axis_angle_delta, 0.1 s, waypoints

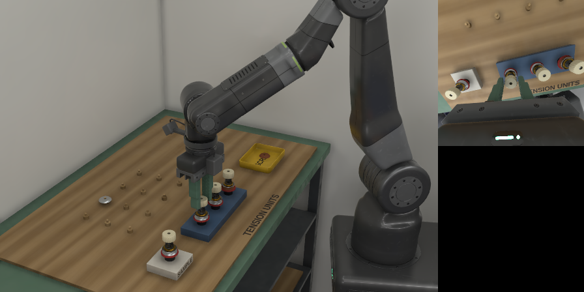R 469 63 92, 0 0 -100, -44 -90 0, 32. Camera 285 1140 780, 12 -88 -46, -99 -14 0

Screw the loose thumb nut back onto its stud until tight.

position: 0.0 0.0 0.0; rotation: 0.00 0.00 -1.00 35.7; gripper: 1.0
